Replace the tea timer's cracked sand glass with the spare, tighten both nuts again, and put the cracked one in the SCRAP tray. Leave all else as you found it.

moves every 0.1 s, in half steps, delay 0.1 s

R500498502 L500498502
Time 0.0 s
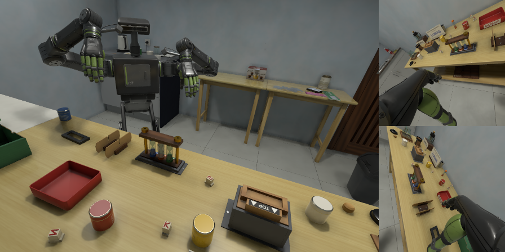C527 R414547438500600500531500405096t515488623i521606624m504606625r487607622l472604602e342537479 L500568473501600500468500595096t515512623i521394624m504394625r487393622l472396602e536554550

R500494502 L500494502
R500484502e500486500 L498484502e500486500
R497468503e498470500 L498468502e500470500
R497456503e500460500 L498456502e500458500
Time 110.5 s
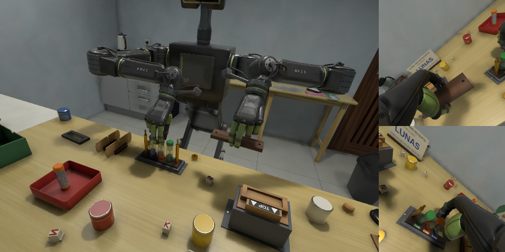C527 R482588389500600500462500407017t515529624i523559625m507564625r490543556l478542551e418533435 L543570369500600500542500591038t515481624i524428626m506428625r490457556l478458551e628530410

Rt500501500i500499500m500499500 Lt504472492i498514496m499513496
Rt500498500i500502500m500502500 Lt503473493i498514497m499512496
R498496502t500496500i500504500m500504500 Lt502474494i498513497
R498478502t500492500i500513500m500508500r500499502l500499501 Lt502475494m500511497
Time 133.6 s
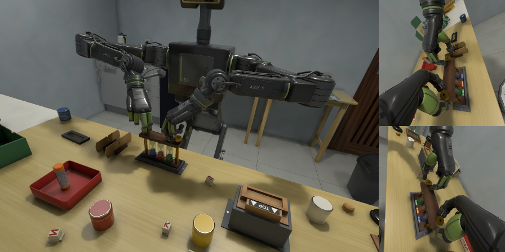C527 R466580396499600501546501411030t515524625i524569625m507569625r490540565l479538558e395523463 L497580383500600499598500519030t516476625i524431626m506431625r490460566l478461559e597534387

R500496500498424498500 L502498502500424498500
R500498502498424500500e501552488 L500500502498426498500
R502498502498420500500 L500500502498420498500
R500500502500410500500 L500500500500410498500
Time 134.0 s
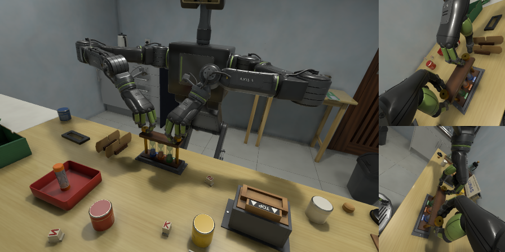C527 R466580396500600500586500449030t515524625i524569625m507569625r490540566l478539559e394529463 L497580383500600500573500568029t515475624i524431626m506431625r490460566l478461559e592533385

R500498502500396500500t500503499i500499499e540550437 L502498500498398498500i500501500
R502500502500390500500t500507499i500497500m500498500r500500499 L502500500498390498500t500496499i500503499m500502499r500500499l501500499e386484486
R502502502500398498500t500506499i500496500m500496500r500500501 L502500502498398498500t500497500i500506500m501505500r500499500l501500500e395460494
R502500502500438500500t500504500r500500501 L502500502498438498500t500500501e436454501
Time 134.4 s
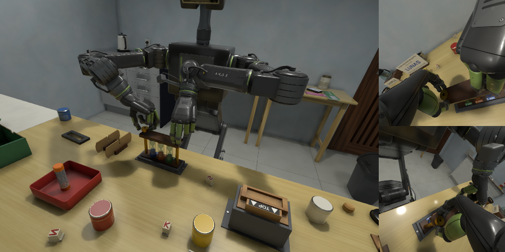C527 R465581396500600500598500522024t515529624i524567625m507568625r490540565l478539559e401539451 L496581383499600500506500600026t515473624i524433625m506432625r490460566l479461559e574531381

R502498500t499498500i500495500m500496500 Lt500503501i500504501m500504501l500500501
Ri500495500m500501500 L503502503i500506500m500505500
R502498500500502502500t500504499i500499499m500499499r500500499 Li500502500m500505500
R500500500t501511498i499499499m499497499r500500497l501500498 L502500500502502500500m500506500r500501500
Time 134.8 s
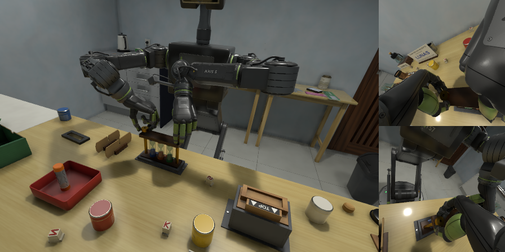C527 R466580396500600500592500539022t515527624i524563626m507566625r490540566l478539559e406539445 L497580383500600499489501599022t515476625i524438626m506438625r490459566l479461560e566525382

R500500502498512500500t501512497i499498499m499496499 L502500502502512500500m500505500e512494501
R502498502498552500500t500505499i499499500m500498500r500500497l501500497 L501500504502550500500t501496499i500503499m500501499
R503498503500588502500t500505498i499497499m500497499r500500497 L501498504500588500500t501490498i499506498m500503498r500500499l500500499
R503498503500604500500t500507498i499496499r500500497l500500498e451486567 L501498504502604502500t501486497i499508497m499505497r500500497l500500497e606504512
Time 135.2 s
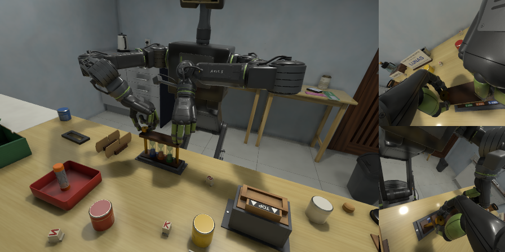C527 R465581396500600500599500514020t515530624i524565625m506565625r490540563l479539557e403539449 L497581383501600500514500599020t515475624i524439626m506441625r490460566l479461560e570525382

R503498503500606500500t501508498m500496499r500500497l500500498e458466563 L501498504501606504500t500485496i498510497m499507497l501500497
R502498502500596498500t501509498i500496499r500500497l500501498 L499496504501598504500r500500497
R502498500500586498500t502510498i500495499m500496499l501501498 L500496502501586504500t500487497r500500497l501499498
R502498500500582500500t502512497i499494498m500495498r500501498l500501498 L500496502502580502500r500500497l501500498
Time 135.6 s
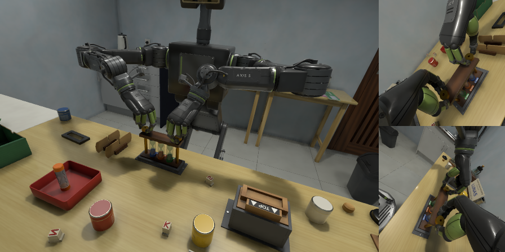C527 R466581396500600500583500444019t515530624i524564625m506564625r490540559l479540554e394534462 L496581383501600500577500564018t515473624i524438626m506441625r490460563l479461557e590526385

R502498500500580500500r500501498l500501498e499490504 L502496500500578502500r500500497l500500498e529502510
R500498500500578500500t502513496 L502494500499578504500i498511496r500500497l500500498
R500498498500578500500r499501499l500501499 L500494500501576504500
R500498498500580502500r499501499l500501499 L500494500502578502500r500499498l500499498e486542491
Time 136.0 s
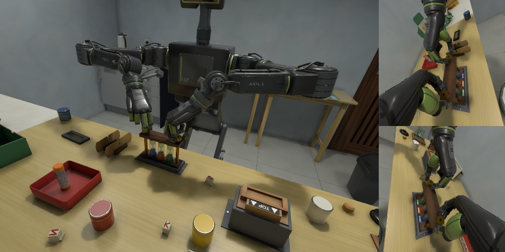C527 R466581396500600501539500408018t516531624i524564625m506564624r490541557l479541552e393531463 L496581383500600499599500510018t515472624i524438626m506442625r490460559l479460554e597527387

R500498498500580502500e529500449 L500494500500580500500e470560485
R500500498500588502500 L502494500500588500500e452562486
R500500500500602500500t501512497r500502499 L503494503500600500500t499488497r500499499l500499499
R500498500500610502500e576490414 L502492500500608500500
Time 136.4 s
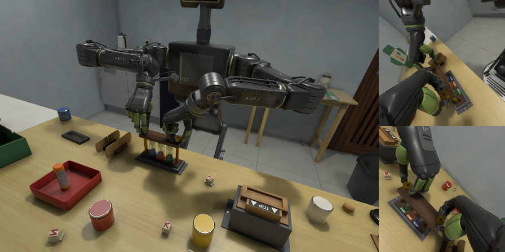C527 R466580396500600500477500403018t516531624i524564625m506564624r490542556l478542551e400530453 L496581383500600499587499450018t515472624i524438626m506441625r490459558l479459552e591538385

R500502502500612502500e584460422 L502494502500614500500e399502483
R500498502500586502500t501506498i499497499m500498499r500499500e569440447 L503492503500588500500t500494498i499506498m500504498
R498496502500544502500t501500500i500501500m500499500e538450477 L503490503500544500500t501500500i500499500m500501500
Rt500498500i500502500m500502500 Lt501502500i500497500m500498500
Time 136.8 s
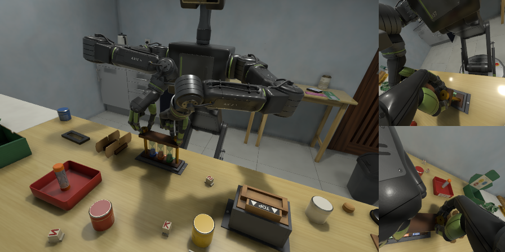C527 R466581395500600499420500440019t515530624i524564625m506564625r490543556l478542551e415523438 L496581383499600499535500406019t514473624i524438626m506440626r490459557l478458552e573540382

R499496504t500498500i500503500m500503500e502482502 L503492503500500498500t501504500i500496500m500496500
R502496502502474500500e486480516 L502492500500474498500t500505500i500493500m500491499r500501502l500501502
R502496502502432500500i500501500 L502496500500430498500t500502500i500495500m500492499r500502503l500502504
R501498504500400498500 L502498502500400498500t500499500m501495499r500501505l500501503
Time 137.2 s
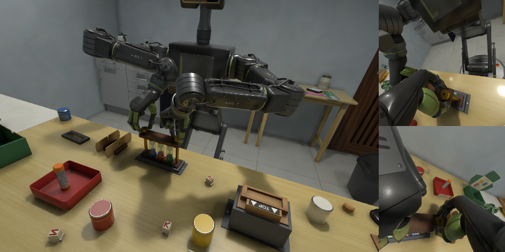C527 R466580395500600500428500430026t516527624i524567625m506567625r490542556l478542551e416518439 L496580383500600499547499412030t515477624i524432626m506433625r491460558l478459553e573540382

R499496504500390498500 L501498504502392500500i500500499m501500500l501502503
R499496504498394500500 L499498504502396500500l501502503e575482520
R499496504498402498500t500499500r500500501l500500501 L499498504502404500500r500500502l501501503
R500498502500410498500 L500498502500412500500r500500502
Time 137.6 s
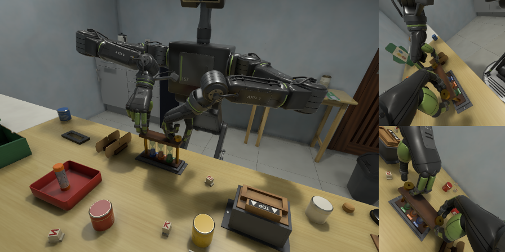C527 R466580396499600500498500400025t516527624i524567625m506567625r490542556l478542551e400520454 L497580383500600499595499470030t515476624i524431625m506431625r491460562l479462557e591538385

R500500502500416498500m500501500r500498503l500498503 L503504503502418498500r500500502
R502496502498420498500t500499500i500501500r500499506l501497505 L502498502500422500500r500500502l500499501
R502496502498424498500m500501501r500499504l500499504 L501498504500424500500
R500496500498424498500i500501501r500500503l500500503e498528502 L500498502500424498500
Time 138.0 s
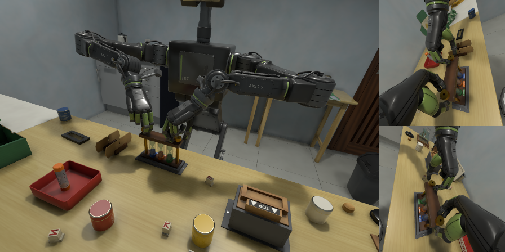C527 R466580396500600501556501417027t516526624i524568625m506568625r490541561l478540555e394522463 L497580383500600499595500530030t515476624i524431625m506431625r491460565l479461559e597534387

R500498500498424498500t499499500r500500502l500500503e500552492 L500500500500424498500l500500501
R502498502498422500500r500500502l501500502e507576475 L502500500500422498500
R500496502500412500500r500500502 L502496502498412498500
R500500502500400500500i500498500m500499500r500500503l501499501 L500500502498400498500t500498500i500502500m500501500
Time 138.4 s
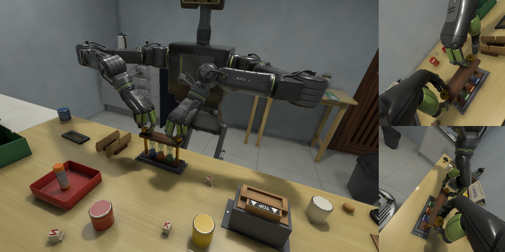C527 R466580396500600500592500460029t515525624i524569626m506569626r490541564l478540558e394532461 L497580383500600500563500577030t515476624i524431625m506431625r491460566l479461560e590534385

R500500500498390500500t500504500i500496499m500497499r500500501 L500502502498392498500t500496499i500501500m500502499l500500499e391488483
R502500502498392500500t500501501i500499500m500499500r500500501 L502502500498394498500t500498500i500501500m500501500l500500499e391454493
R502500502500428500500 L504498501498428498500t501496500m500502500e426452501
Rt500499500 Lt501491498i499503499m500504499r499499498l500500498
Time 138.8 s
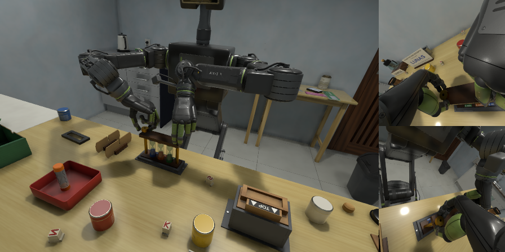C527 R466580396501600500594499534025t515527624i524566625m506567625r490540565l479539559e404538448 L496580383500600499494501600026t515474624i524432625m506433625r491460566l479461559e569529381

R502498502500496502500 L503500503500494498500t501487497i499505499m500506498r500500497l501500497
R502498502 L502498502t500503501i500500501m500498501r500500501l500500501
R502498502500500500500 Lt500506501l500500502
Lt500506501m500496501
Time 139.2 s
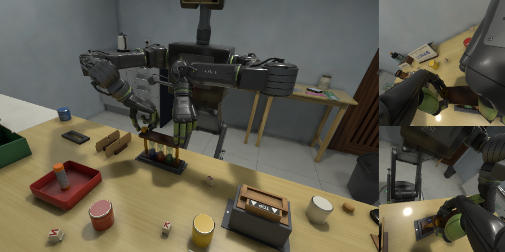C527 R465580396500600500592500539026t515526624i524567626m506567625r490540566l479539559e406538445 L497580383500600499488501599022t515471624i524433625m507435625r490460565l479461558e565526382

Lm500499500
Rt500505500i500494500m500495500 Lt500495500i500506500m500505500
R500500500 L500500500t500494500e504494499
R500500498t500505500i500493499m500494499 L500500500502502502500t500497500i500506500m500505500e506484501
R500502498500502502500t500502499i500497499m500498499 Lt500500499i500501500m500506500e506484501
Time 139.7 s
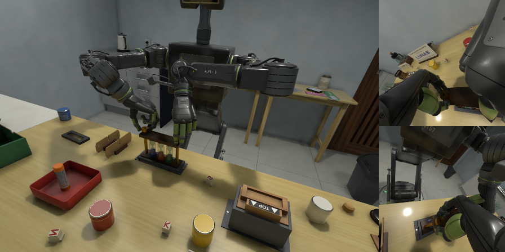C527 R465580396501600500592499539021t515528624i524563626m506565626r490540566l479539559e406538445 L497580383500600500489501599021t515473625i524436626m507436626r490460566l479461559e565526382

Rt501508498i499496498m500496498r500500499l500501499 Li500501499
R500500502500502500500t501514496i498494498m499494497r500500497l500500497 L500500500500502500500t500495499i499505499m500501499e500490502
R500500502500508500500t501515496i498492498m499493497l501500497 L500500500500506500500t501489498i499507498m500502498r500500498l500500499
R502500502500542500500r500500497l501501497 L502500502500542500500t501486497i499507498m499503497r500500497l501500497
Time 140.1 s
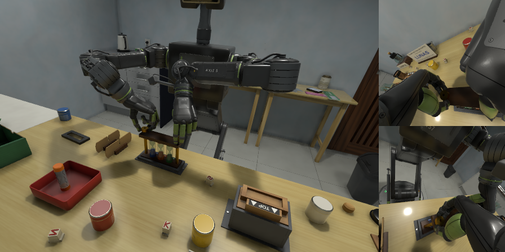C527 R465581396500600500592500538019t515529624i524563625m506564625r490540564l479539558e406538445 L496581383500600500490500599020t515474624i524438626m507440626r490460566l479461559e566523382

R502500502500582500500r500500497 L501500504502582500500
R502500502500602500500t502514496l500500498 L501498504502604502500t501487497i499507498m500504498r500500497l501499497
R502500502500606502500r500500497l500500498e455472566 L501498504502606502500t501486496i499510497m500505498r500500497
R502500502498600500500 L501498504499598504500t501485496m500506498r500500497l500500498
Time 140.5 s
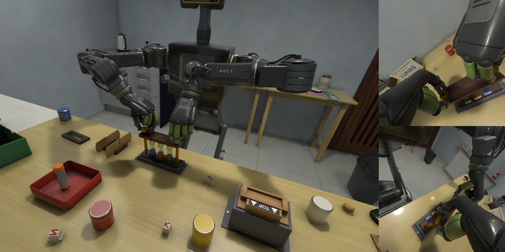C527 R466581396500600500599500489018t515530624i524562626m506564625r490540561l479540555e398538455 L496581383500600501539499592018t515472624i524437626m506439624r490460563l479461556e580524383

R502500500498588500500r500501497l500501498e479460539 L500498502499586504500r500500497l500500498
R500500500500580500500 L500498502502580502500i497511497l500500498
R500500502500578500500e498468508 L502496502502578502500t502486496r500499497l500499498
R500500502500580500500r499501499l500501499 L500496502501578504500
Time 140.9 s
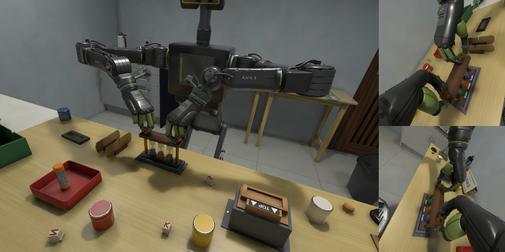C527 R466581396500600500571500430018t515530624i524562626m506563625r490541558l479541552e393530464 L497581383501600500588499548017t514471624i525437626m506439625r491460559l479460553e595527387

R500500502500580502500 L500496500499578504500
R500500502500580502500e520488465 L500496500500578502500t502486496r499499499l500499499e489536496
R500500500500580502500t500513496m500494498r500501499 L500494502500580502500
R500500500500586502500 L502496502500586500500
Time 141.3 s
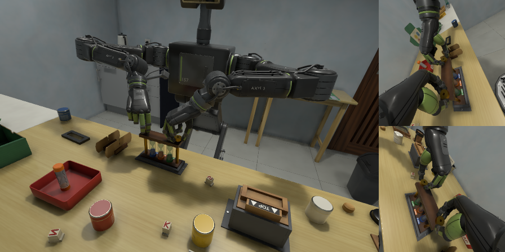C527 R466581396500600500513500401018t515530624i524562626m506563625r490542557l478542551e397525458 L496581383500600500599500485017t515471624i524437626m506440625r490459557l478459552e594533386

R498500500500598502500e557488424 L502496500498598500500i498512496r500498499e432556481
R498500500502608502500 L502496500498608500500
R500500500502612502500e579482419 L502496500500612500500
R500500502502596502500t500509498i499496499m500497499e575462438 L502494502500596500500t501492498i499508498m500504499
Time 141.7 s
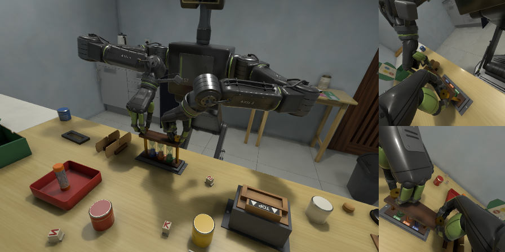C527 R466581395501600500452500412018t515529624i524562626m506563625r490542556l478542551e407524446 L496581383500600500571500429017t515470624i524436626m506439625r490457556l478458551e583541383

R499498504502554502500t500502500i500499500m500499500e547460469 L503492503500552500500t500499500i500501500m500501500r500501500
Rt500498500i500502500m500502500e516474493 Lt500502500i500498500m500499500
R499498504t500497500i500504500m500504500e506480501 Lt501504500i500496500m500497499
R499496504500482500500t500497500i500505500m500505500e491480512 L502494502498482498500t501506500i499493499m500494499r500500502l500501501
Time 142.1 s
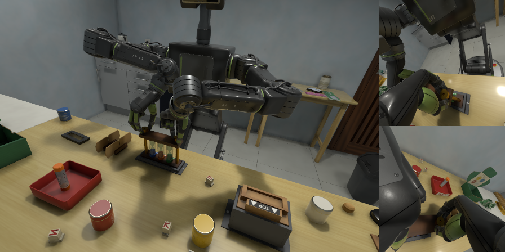C527 R466581395500600500419500441021t514527624i524562626m506564625r490542556l478542551e417517438 L496581383499600501534501406021t514471624i524434627m506437626r490458556l478458551e572541382

R500496502500440500500m500503500 L502496500498440498500t500503500i499495499m500494499r500501502l501502503
R501496504500404500500 L500498500500406498500i500499499r500501505l500502505
R501498506500390498500t501501500i500503500r500499502l500499501 L502498502500392500500m500499500l500500504e590492517
R501498504500392498500i500502500r500500503 L501498504500392500500l500500502
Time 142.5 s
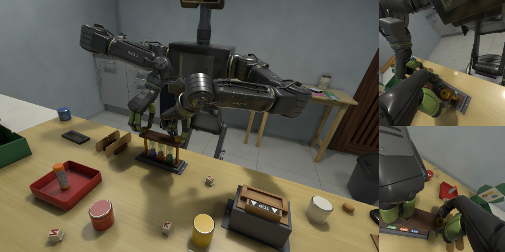C527 R466580396500600500457500410029t514524624i524567626m506568625r490542556l478542551e405515449 L497580383501600500574500433031t515476624i524430626m506431625r490459560l478461555e586540384

R501498504498402498500r500499503l501497503 L501498504500402500500i500501500r500500502l500500502
R500498502498408498500m500501500r500497504l501499505 L499500504502410500500r500500502
R500498500500416500500t500499500r500499505 L499500504502418500500r500500502e525472507
R500498500500422500500r500500504l500500503 L501500504502424500500r500500502l501500502
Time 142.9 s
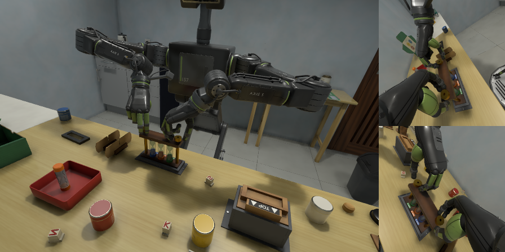C527 R466580396500600501518501402028t515525624i524569626m506568625r490540560l479539555e397519460 L497580383500600500600500490030t515476624i524431625m506431625r490459563l478460557e595537387

R500496502498426498500r500501503l500499502 L502498502500428500500r500500502e498494498
R500496500498428498500r500500502l500500502 L502498502500428498500
R500496500498428498500r500500502e497538493 L500500502500428498500r500501501
R502496500500426498500e502562480 L500500500500426498500r500501501
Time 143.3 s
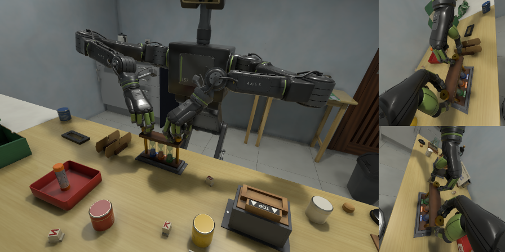C527 R466580396500600500568501426030t515525624i524569626m506569625r490540565l478539558e394521464 L497580383500600500590500544030t515476624i524431625m506431625r490459565l479461559e596534387

R502498502500418500500e511574468 L500500500500420498500
R500500502500406500500 L500500500498408498500
R500500502500396500500t500503499i500497499m500499500 L500498500498396498500t500498500i500502500
R500498500498390500500t501508499i499495499m500497500r500500499l501500499 L500498500498390498500t501493499i500504499m500503499r500500499l500500499e388482486
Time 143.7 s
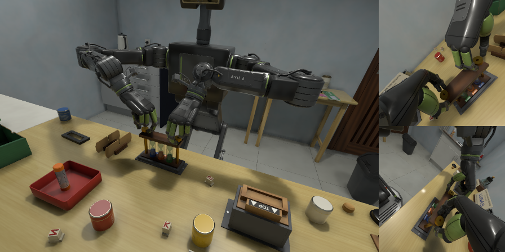C527 R465580396500600501598501479030t515525624i524569626m506569625r490540566l478539559e397534457 L497580383500600500548500588030t515476624i524431625m506431625r490460566l479461559e584533383

R502500500498408498500t500504500i500494500m500496500r500500501l501500500 L502500500498408498500t500496500i500505500m500504500r499500500l500501500e405460496
R502500500500454500500t500502500m500496500r500500501 L502500500498452498500t500502500i500504500m500504500e453462500
R502500502t499497500i500496500m500496500 Li500504500m500503500r500500501l500500501
Rt500499500i500499500m501500500 L503500503502500498500i500505500m500504500
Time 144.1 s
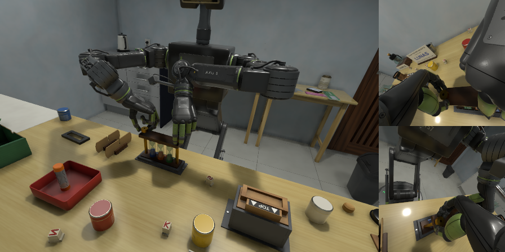C527 R465581396501600500592499538021t516528624i524564626m506565625r490540566l479539559e406537445 L496581383499600499489501599023t515473624i524436625m506435625r490460566l479461559e566527381

Rt500505499i499497499m500499499r500500499 Li500505500
Rt501511497i499495498m500496498r500500497l500500498 L500498500500502500500i500499500m500504500
R500500500500522500500t501512497i499494498m500495498 L500500502500522500500m500504500
R500500500500564502500t500508499m500496499r500500497l501500497 L501500504502564500500m500504500e561496503
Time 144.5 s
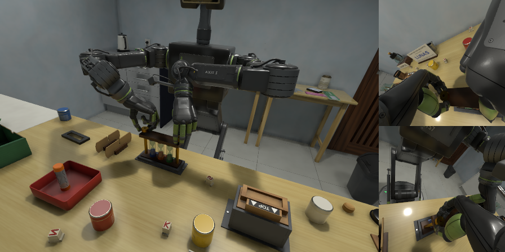C527 R466581396500600500592500539020t515529624i524563625m506565625r490540565l479539559e406537445 L496581383500600500489500599022t515476624i524439626m506439625r490460566l478461560e566527381

R502498502500596502500r500500497 L503498505502596502500t500497500i500502500m500499500
R503498505498606500500t501509498m500495499r500500497l501500498e450478571 L501496504501606504500t501493499i499505499m500501499r500499498l501500498e605502516
R502500502498602500500t502511497i499493498m500494498r500500497l500500498e462460561 L499498506502602502500t501489498i499508498m500503498r500500497l501500497
R500500502498590500500t502512496r500500497l500500498 L499496504500590502500t501487497i499509498m500505498r500500497
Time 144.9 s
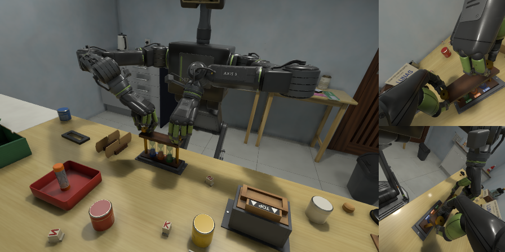C527 R466581396499600500598501479019t515529624i524562625m506564625r490540562l479540555e397534457 L497581383500600500548500588020t515474624i524437626m506440625r490460566l479461559e583527383

R500498500500582500500l500500498 L499496504501582504500t501489497i499509497r500500497l501500497
R500498502500578500500r500501497l500501498 L499496504502578502500i498510497m500506498r500500497
R502500502500578500500e500496502 L500496502502578502500r500500497l500500498e527502508
R500500502500578500500 L500494502501576504500r500500497l500500498
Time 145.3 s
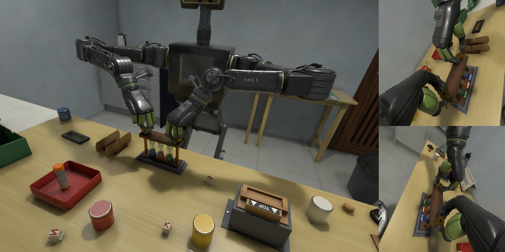C527 R466581396499600500567500425018t515530624i524562625m507564625r490540558l479540553e393527464 L497581383501600500591499542017t514471624i524437626m506440625r490460562l479461556e595529387

R500500500500580500500r499501499l500501499 L500494502500576502500l500500498
R500498500500584500500 L500496502500580502500r500499497l500499498e482538490
R500498500500584502500 L502496502500582500500
R500500500500592502500r500502499 L502496500500592500500e443542482
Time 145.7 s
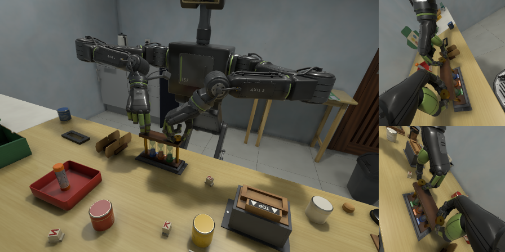C527 R466581396500600500513500401018t515530624i524562625m507564625r490541557l478541551e396527459 L496581383500600499599500485017t515471624i524437626m506441625r490460559l479460553e595533386

R500500500500606502500 L502494500500606500500r499499499l500499499
R498500500500612500500e577482416 L503494503502612500500
R498498500500610502500t501510497i498494498m499496498e583450426 L503492503500610500500t501492498i499510497m500505497r500499499
R498498502500574502500t500504499i499498499m500498499e563444456 L503492503500576498500t501497499i500504499m500502499
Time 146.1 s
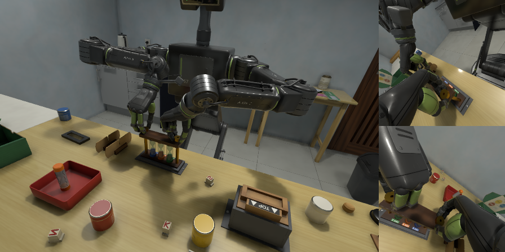C527 R466581396501600500443501418018t516530624i524562625m507563625r490543556l478541551e409525443 L496581383499600499563500422017t515471623i524436626m506440625r490459557l478459552e581539383

R499498504502530502500t500499500i500501500m500501500 Lt501501500i500499500m500500499r500501501l500501501
R499496504t500498500i501503500m501503500e511480498 Lt501503500i499497500m500498500r500501501
R500496502500496500500t500498500i501504500m500504500e499480506 L505492503500498498500t501505500i499496500m500497500
R500496502500460500500i500503500e474484525 L503492503500464498500t500503500
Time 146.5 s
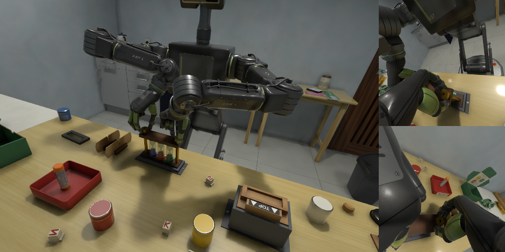C527 R466581395500600500419500442022t516527624i524564625m507564624r490543556l478541551e418516438 L496581383499600500534500406021t515472623i524434626m506438626r490459557l478460552e572539381

R502498502500418498500 L502494502500420498500t500499500i500498500m500499499
R501496504500396498500 L502496502500396498500t500498500
R501496506500390498500 L501498504502390498500
R501496504498396498500i500502500r500499502l500499502 L499498504502398500500
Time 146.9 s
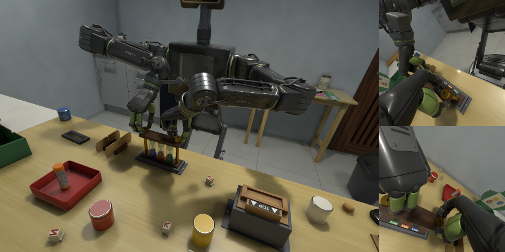C527 R466580395500600501456501410027t516525624i524566625m506567624r490543556l478541551e408515447 L497580383500600499574499433026t516474623i524431626m506435625r490459558l478460553e584538383

R502496502498408498500m500501500r500497504l500499503 L499498504502410500500i500498499m500497500r500500501l501500501
R500498502498414498500t499500500m500501500r500498506l500499503 L502500502502418500500t500501500i500499499r500500502l500500503
R500498502498420498500m500501501r500499503l501499505e480506537 L502500502500422500500i500500499m500497500r500499504e518458510
R500498500498426498500t500499501r500500502 L501500504500426498500t499502501i500501500r500500504l500500503e503470503
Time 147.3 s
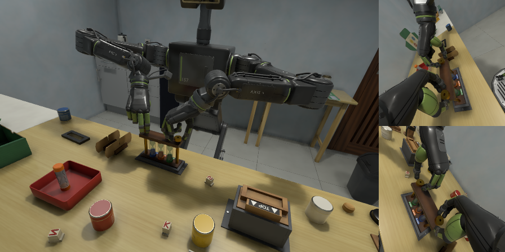C527 R466580396500600501525501403028t516526624i524568625m506568624r490540560l478540554e396520461 L497580383500600500600500496027t516473623i524430626m506433625r490459559l478460554e596535387

R502496500498428498500r500500502l501499504 L501498504500428498500i500501500l500500503e493498496
R502496500498428498500i499500500l500500502 L502500502500428498500i500501500r500500502
R500494498498426500500r500500502e499548485 L500498500500428500500r500500502
R500500502500426500500r500500502l500500501e503574478 L500502500500426498500r500500502l501500501
